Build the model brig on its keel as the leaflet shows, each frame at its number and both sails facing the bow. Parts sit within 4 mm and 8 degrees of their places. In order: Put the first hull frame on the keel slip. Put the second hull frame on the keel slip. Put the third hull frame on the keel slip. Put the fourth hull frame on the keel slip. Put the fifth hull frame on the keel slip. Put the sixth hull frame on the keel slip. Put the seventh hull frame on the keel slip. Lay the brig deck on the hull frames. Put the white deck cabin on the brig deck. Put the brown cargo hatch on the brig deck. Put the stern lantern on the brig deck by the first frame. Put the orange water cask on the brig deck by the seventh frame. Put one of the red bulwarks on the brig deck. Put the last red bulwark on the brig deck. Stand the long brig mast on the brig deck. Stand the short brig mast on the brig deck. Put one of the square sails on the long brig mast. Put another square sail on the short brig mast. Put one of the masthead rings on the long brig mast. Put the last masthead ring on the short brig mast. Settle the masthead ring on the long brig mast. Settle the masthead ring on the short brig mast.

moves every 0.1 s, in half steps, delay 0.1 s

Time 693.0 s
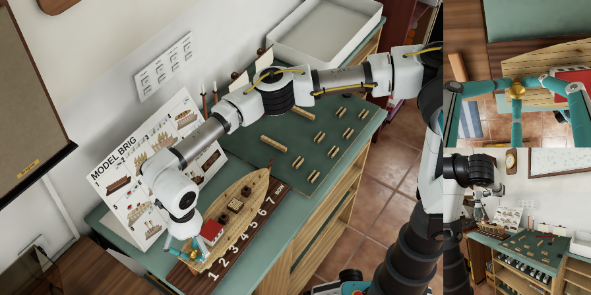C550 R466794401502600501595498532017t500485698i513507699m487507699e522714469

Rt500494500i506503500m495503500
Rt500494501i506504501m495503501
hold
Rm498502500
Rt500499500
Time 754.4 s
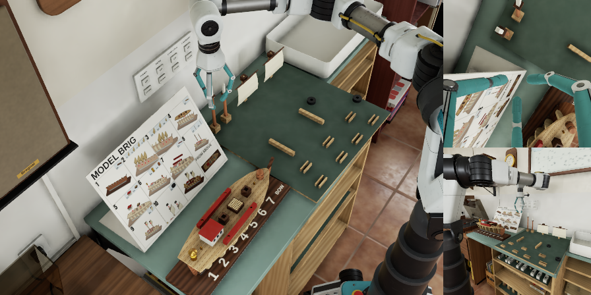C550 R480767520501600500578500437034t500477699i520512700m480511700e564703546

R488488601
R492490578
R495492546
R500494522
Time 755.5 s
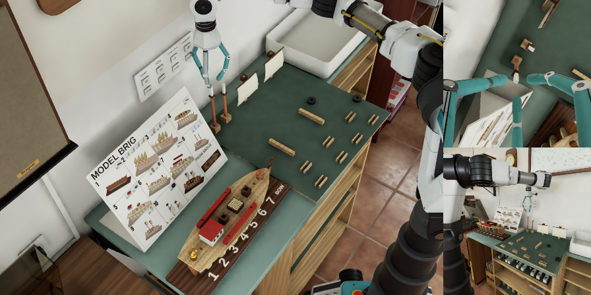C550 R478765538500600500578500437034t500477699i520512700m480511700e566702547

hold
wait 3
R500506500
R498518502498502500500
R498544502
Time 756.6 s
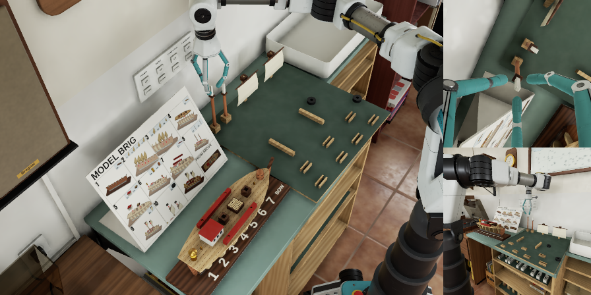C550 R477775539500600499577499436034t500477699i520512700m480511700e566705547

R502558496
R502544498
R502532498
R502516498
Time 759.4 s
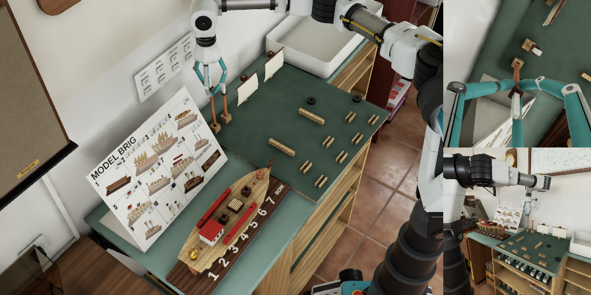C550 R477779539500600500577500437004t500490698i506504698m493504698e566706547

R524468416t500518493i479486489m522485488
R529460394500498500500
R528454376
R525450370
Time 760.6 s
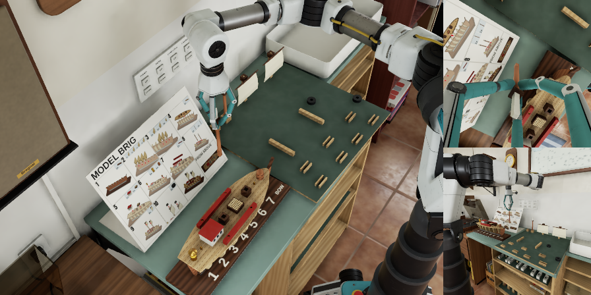C550 R483761485500600500579500439004t500490698i506504698m493504698e553702537

R514466359
R516466359500496500500
R516468359
R514474359
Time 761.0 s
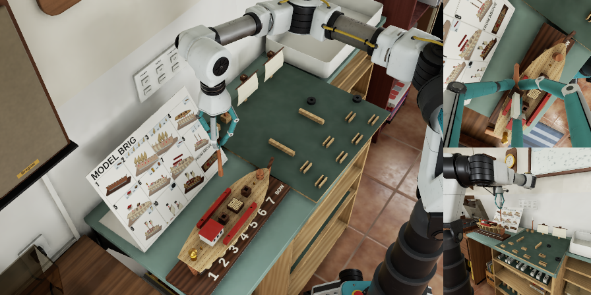C550 R485756462500600500580500440004t500490698i506504698m493504698e543700527

R509484364i479485488m522484488
R507496372498498500500
R504504394
R504508418
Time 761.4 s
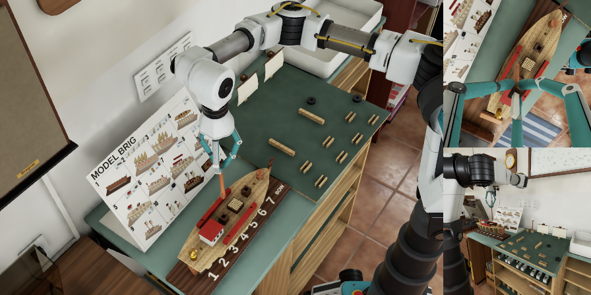C550 R486753437500600500581500441004t500490698i506503698m493504698e532699509

R503506450
R505502474
hold
Rm523484487
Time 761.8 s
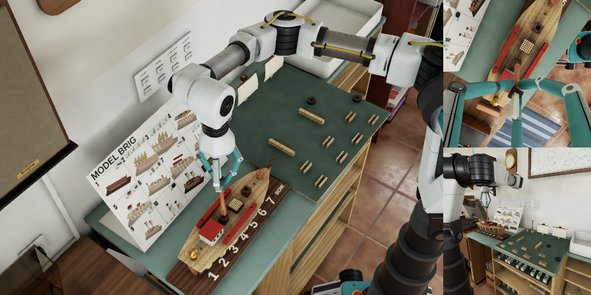C550 R487755429500600499581499441004t500490698i506503698m493504698e530699505

hold
hold
R502498498502500500500
Rt500519493i478485488m523483487
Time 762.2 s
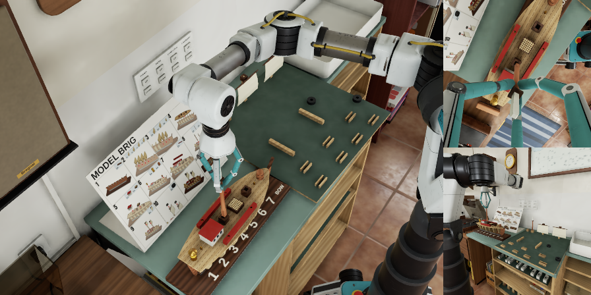C550 R487755429500600499581499441004t500490698i506503698m493504698e530699505

R500500500
R498502502
R498504502
R498504500
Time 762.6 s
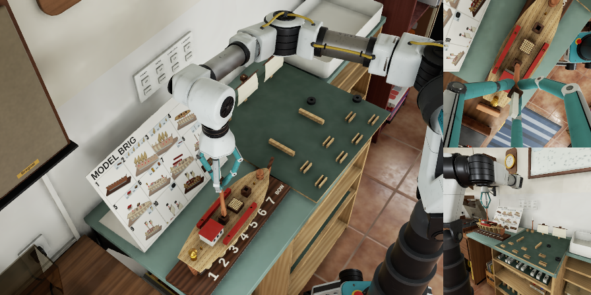C550 R486755430500600500581500441004t500490698i506503698m493503698e530699505

R500504498t500518493i479486489m522484488
R502504496
R502504498
R502504498
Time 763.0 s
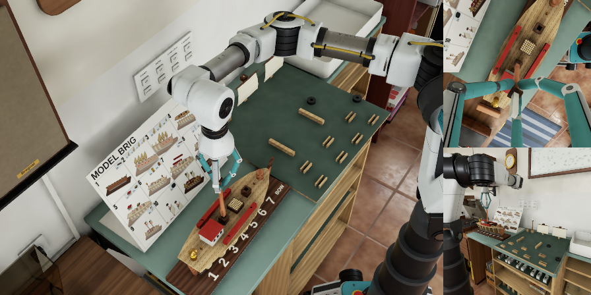C550 R486756430500600500581500441004t500489698i506503698m493503698e530699505

R502504498
hold
R502504496
R502504498
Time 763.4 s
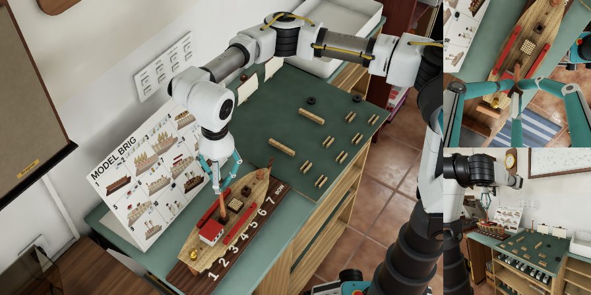C550 R486757430500600500581500441004t500489698i506503698m493503698e530700505

hold
hold
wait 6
R504504496
R504510496502500500500
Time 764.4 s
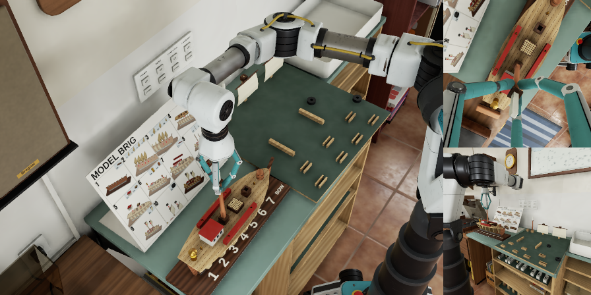C550 R486758430500600500581500441004t500489698i506503698m493503698e530700505

R506518497
R505518494504498502500
R504518496
R504514496
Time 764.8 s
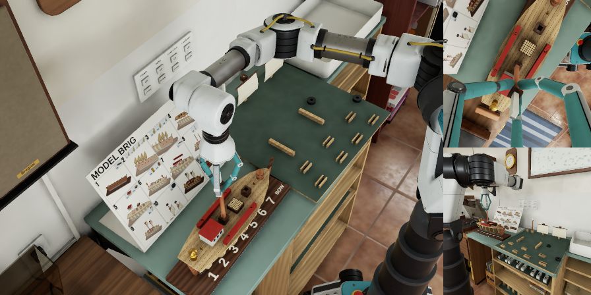C550 R486760430500600501581501442004t500489698i506503698m493503698e530701505

R504510498500500500500
R502508498
hold
hold
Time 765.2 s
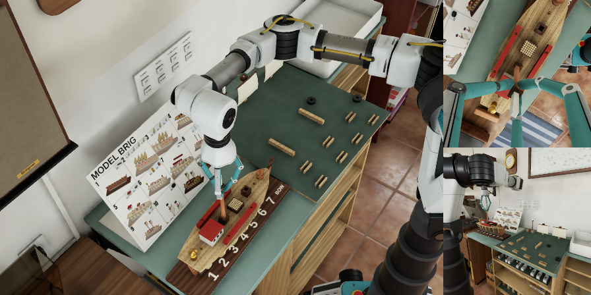C550 R487763430499600501581501442004t500490698i506503698m493503698e530702505

hold
Rt500510497i489492495m511491495
Rt500500501i500500501m500500501
R502498498t500499500i501500500m499500500
Rt500499500i501501500m499501500
Rt500499499i501501499m499501499
Rt500498499i502501499m498501499
Rt500492500i508505500m492504500
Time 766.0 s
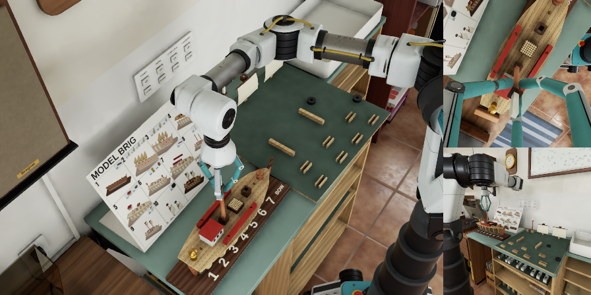C550 R487763430499600501581501442011t500486698i509505698m490505698e530703505

Rt500492501i509505501m492505501
Rt500495501
Ri503502501
Rm499501501
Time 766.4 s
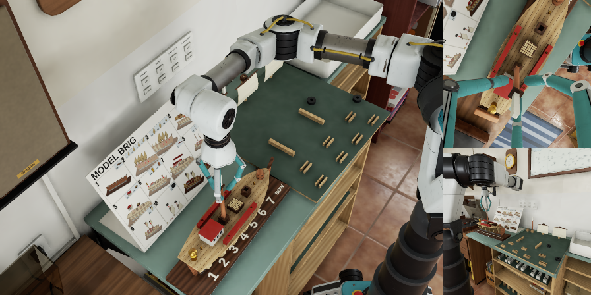C550 R487763430499600501581501442028t500479699i517509698m483510699e530702505

Ri501501501
hold
hold
hold
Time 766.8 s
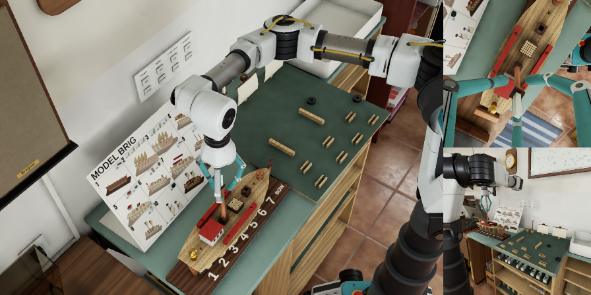C550 R487763430499600501581501442030t500479699i519511700m482511699e530702505

hold
hold
hold
hold
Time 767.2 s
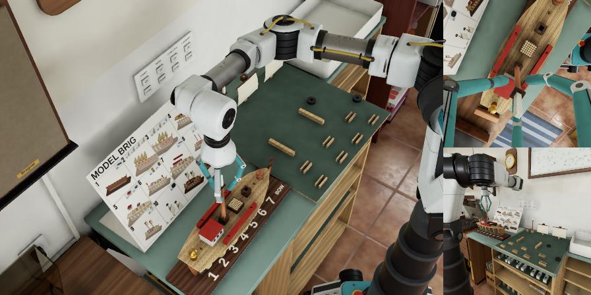C550 R487763430499600501581501442030t500479699i519511700m482511699e530702505

R502474496
R502448496
R502418496
R504404496
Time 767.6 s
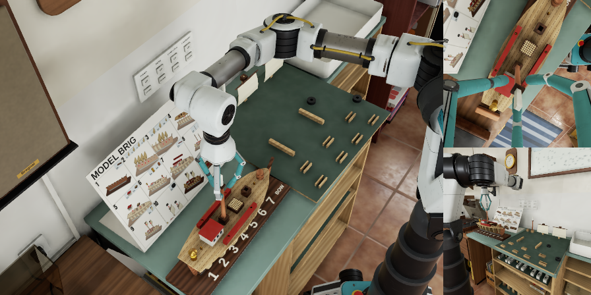C550 R487757430499600501581501442030t500479699i519511700m482511699e530699505

R502408498e502428496
R502426498e504434498
R502448504e508446505
R503462514t500498500i502501500m498501500
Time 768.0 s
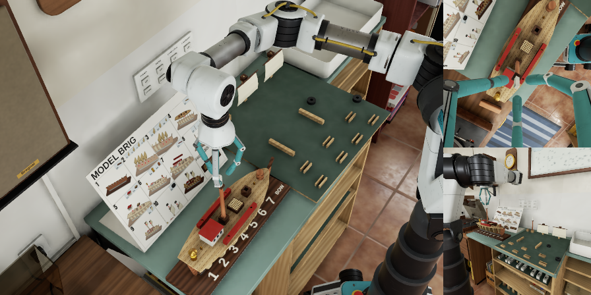C550 R486745429499600501581501442030t500479699i519511700m482511699e530691504

R502470536e517470528
R502474560e528472547
R501480591500502500500e541478570
R501488615
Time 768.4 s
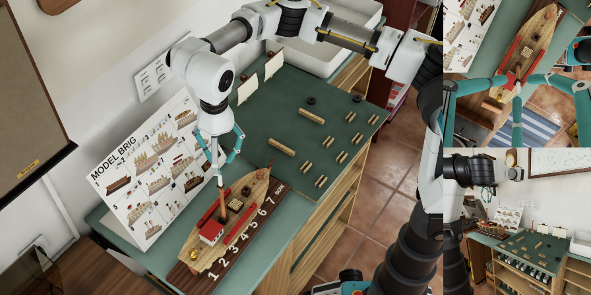C550 R486740436499600501581501442034t500477699i520512700m480512700e532685508

R499500629
R501512635
R503526635500502500500
R503534633
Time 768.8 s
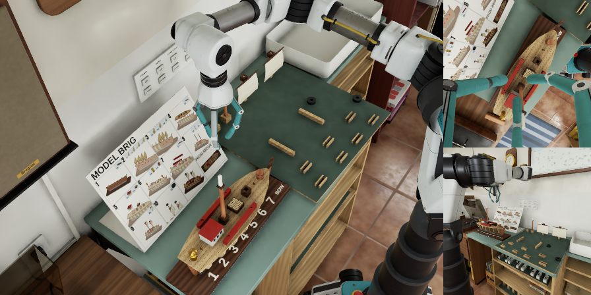C550 R486740457499600501581501441034t500477699i520512700m480512700e541685522

R503540631502504500500
R506546627
R506550627
R506550627500502498500
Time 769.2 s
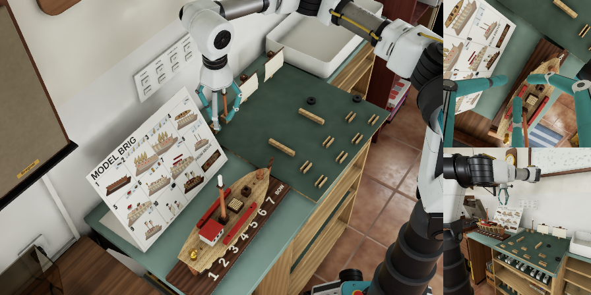C550 R486747479499600501580501440034t500477699i520512700m480512700e551690534

R503548629
R503546629500504500500
R503546629
R505544629e559516538
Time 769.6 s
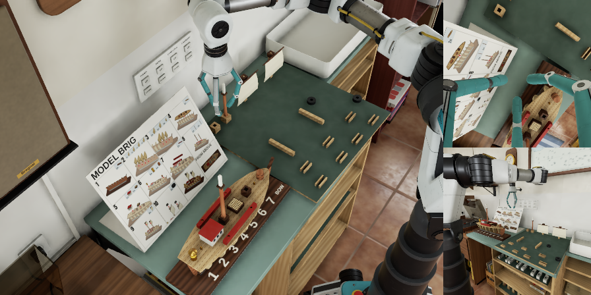C550 R486756500500600500579500439034t500477699i520512700m480512700e561695543

R505544629502502500500e553512533
R503544629
R505546629502502500500
R505546629
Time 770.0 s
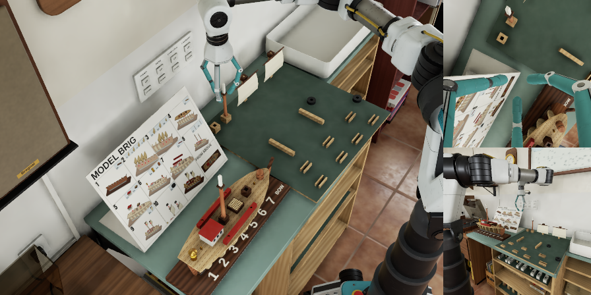C550 R487763522500600501578500438034t500477699i520512700m480512700e570697549

R506544625500502500500
R505542615
R504534597
R505526573502502502500
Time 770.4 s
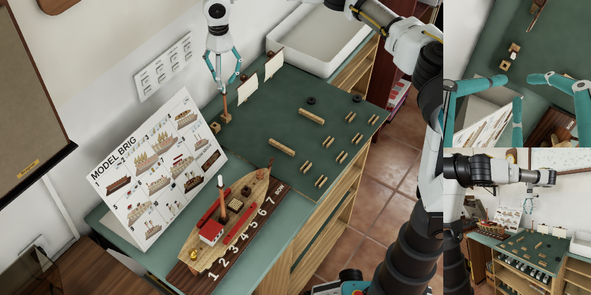C550 R487771542501600500578499437034t500477699i520512700m480512700e575700552

R504514545
hold
hold
R502498498
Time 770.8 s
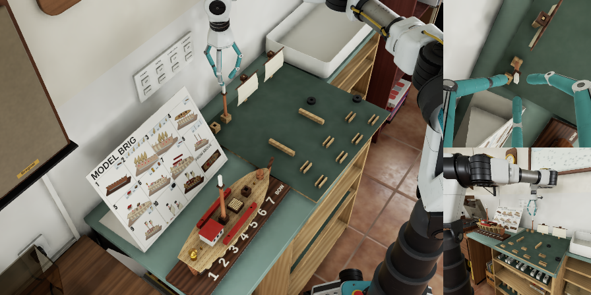C550 R487774550500600501577500437034t500477699i520512700m480512700e577701553

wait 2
R502506496
R500518496498500500500
R500544496
R500566496
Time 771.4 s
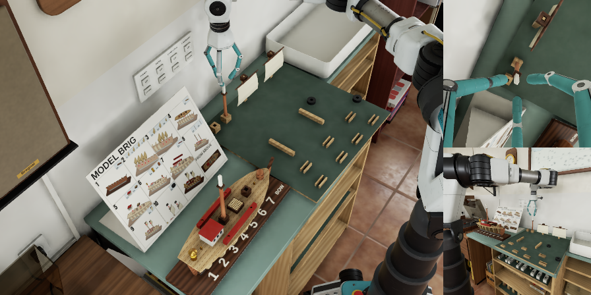C550 R487775550500600501577500436034t500477699i520512700m480512700e577701553

R502578496
R502576496
R502566498
R502556498
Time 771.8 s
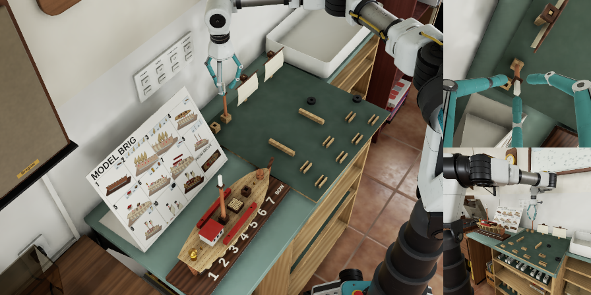C550 R487788550500600500577500436034t500477699i520512700m480512700e576706552

R502544498
R502532496
hold
hold
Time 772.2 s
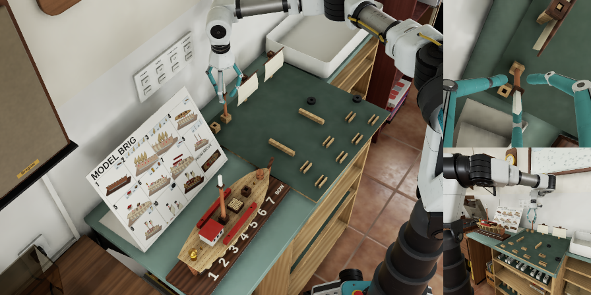C550 R487796550500600500577500436034t500477699i520512700m480512700e575708552

hold
Rt500502500i497499500m503499500
Rt500507500i492496500m507496500
Rt500511500i489494500m510494500
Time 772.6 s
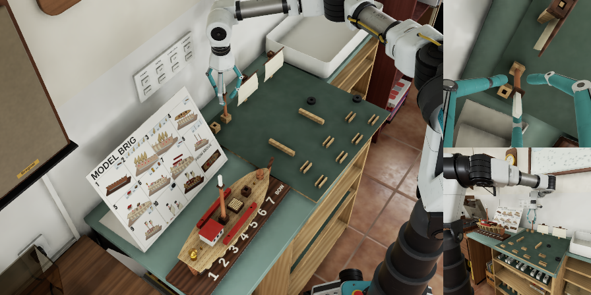C550 R487797550500600500577500436031t500478699i519511700m481511700e575708552

Rt500502500i499499499m501499499
Rt500507498i490494496m510494496
Rt500502500i498498500m502499500
Ri499499501
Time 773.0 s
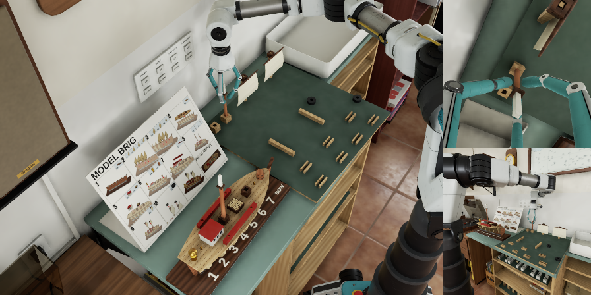C550 R487797550500600500577500437015t500485699i511507698m488507698e575708552

Rt500502499i497499499m502498499
R502498498t500515495i481489492m519489492
Rt500524490i470483485m530483485
R502496498t500525489i469482483m532482483
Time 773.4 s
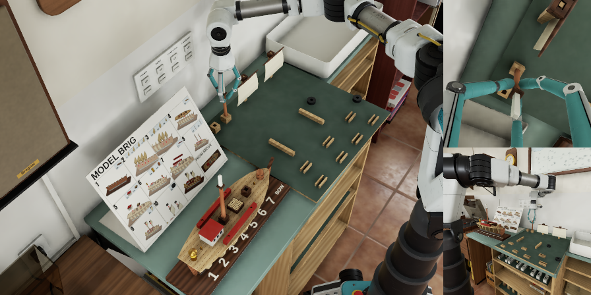C550 R487797550500600500577500436005t500490698i507504698m492504698e575708552

R502490498t500524490i471483484m530482484
R502482496t500522491i473484486m529482485
R502470496t500514495i481489491m520487491
R502460496t500513495i483489492m519488491
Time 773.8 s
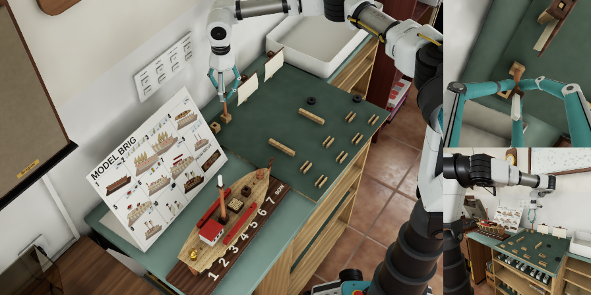C550 R487796550500600500577500437004t500491697i506504698m493505698e576708552

R502454498i483490492m519488491
R502454498
R502466498
hold
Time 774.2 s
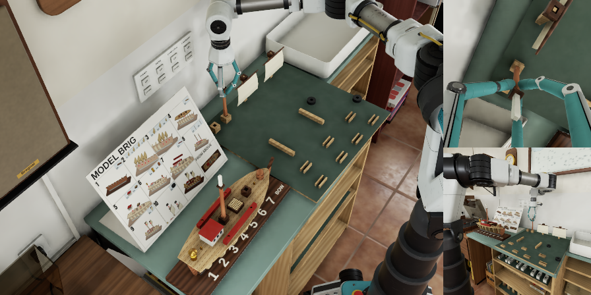C550 R487790550500600500577500437005t500490697i506504698m492505698e576706553

hold
hold
hold
R507490475
R511484447
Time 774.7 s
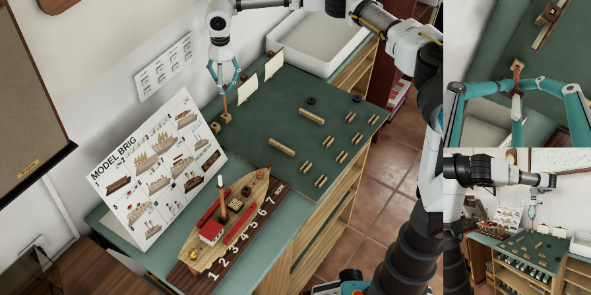C550 R487788550500600500577500436005t500490697i506504698m492505698e576706553

R517472413
R519466389500498500500
R523458374
R525456366500496500500
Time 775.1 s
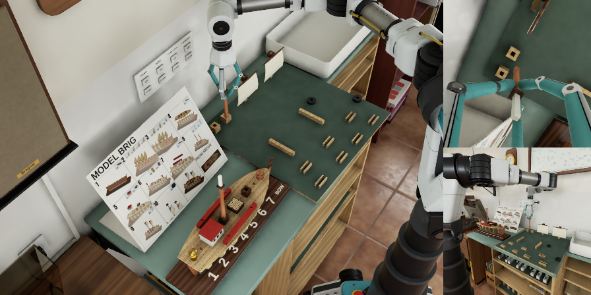C550 R489784537500600500578500437005t500490697i506504698m492505698e577705553

R526452364m518487491e483488492
R528450362498496500500e477482490
R528450362e469486485
R528452362498496498500e466488483
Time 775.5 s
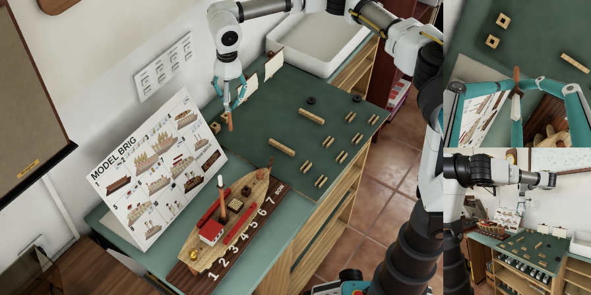C550 R493777515499600500579501438005t500490698i506504698m492504698e573702551

R526454362498496498500
R524456362498496500500
R522456361498496500500
R522454361498496500500
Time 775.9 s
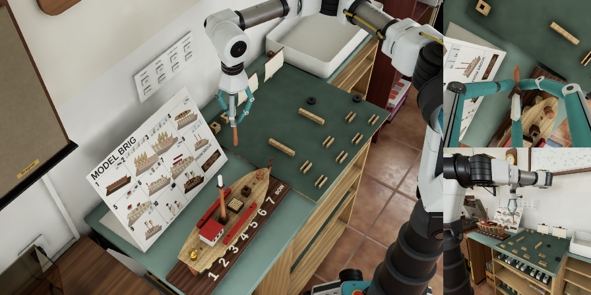C550 R497770493500600500580500440005t500490698i506504698m492504698e565701547

R522456361
R522462361500496500500
R522474363500496500500
R521486371e435490441
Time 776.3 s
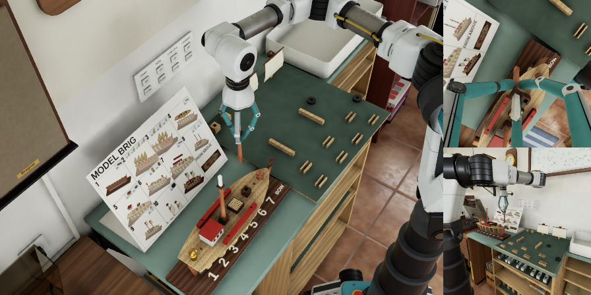C550 R500763470500600499581500442005t500490698i506504698m492504698e554699538

R517498391498498500500
R512504417
R509504451
R506502477
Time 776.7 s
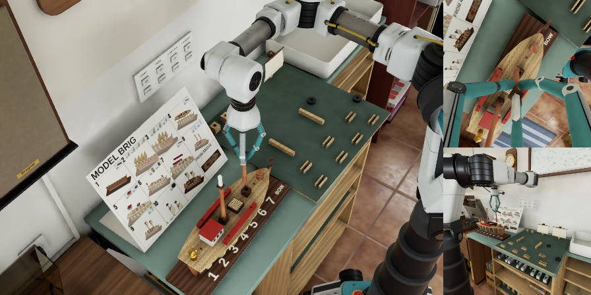C550 R502763454500600499582500443005t500490698i506504698m492504698e547698531

hold
hold
hold
R502502498
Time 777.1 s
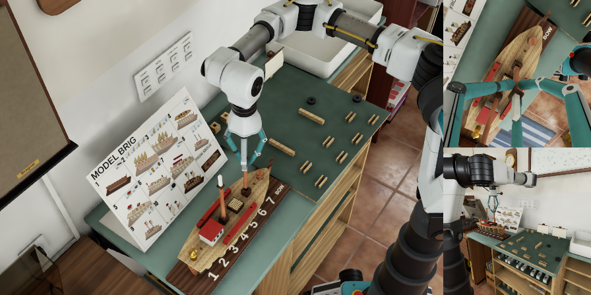C550 R503763452500600498582499443005t500490698i506504698m492504698e546698530

R502504498
R502506498
R502506498
R502506498
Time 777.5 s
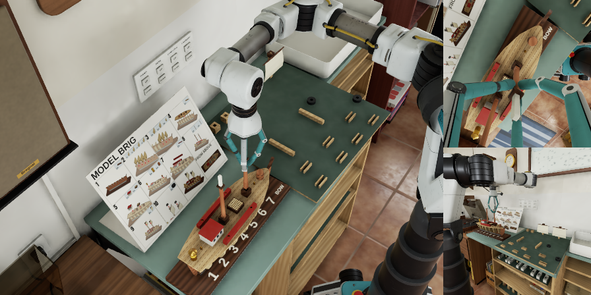C550 R503764452500600498582499443005t500490698i506504698m492504698e546699530

hold
R502504496
R502504496
R502504496
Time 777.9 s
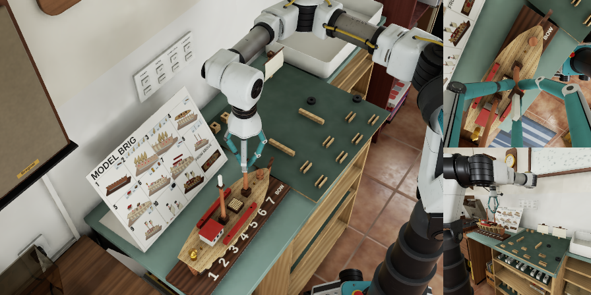C550 R503765452500600498582499443005t500490698i506504698m492504698e546699530

R502504498
R502504498
hold
R502502498
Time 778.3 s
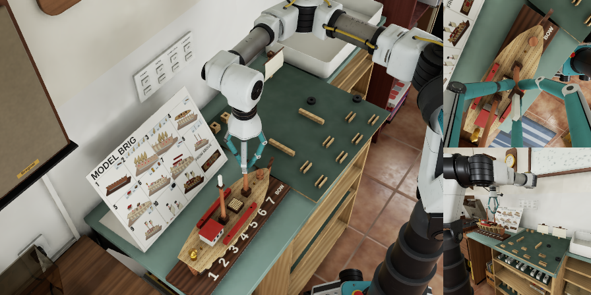C550 R503766452500600498582499443005t500490698i506504698m492504698e546700530

Rt499513496i484489493m519487491
hold
hold
hold
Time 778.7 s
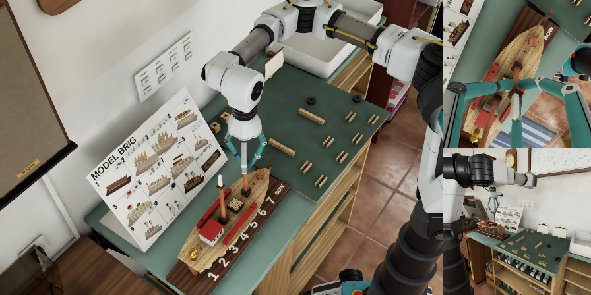C550 R503767452500600498582499443005t500489698i507503698m492504698e546700530

R502504498500498500500t499513495i485492493m516489492
R502510498502496498500t499512496i486492494
R502516498t499512496m515490493
R502518498502496498500t499512496i487492494
R502516498
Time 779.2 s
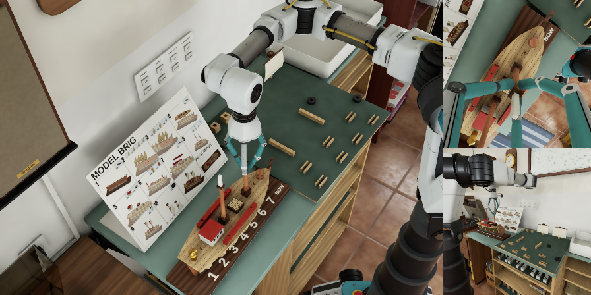C550 R503769452501600499583499444005t500489698i507503698m492504698e545701529

R502514498500498500500
R502510498t499511496
Rt499511496
R502502496t499511496
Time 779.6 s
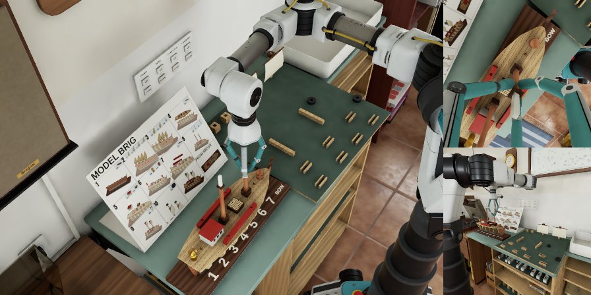C550 R503771452501600499583499445005t500489698i507503698m492504698e545702529

Rt499512496
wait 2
Rt499509497i490494496m511492495
Rt500503499i497498499m504497499
Rt500499500i501500500m499500500
Rt500499500i501501500m499501500
Rt500498500i501501500m499501500
Rt500498500i502501500m498501500
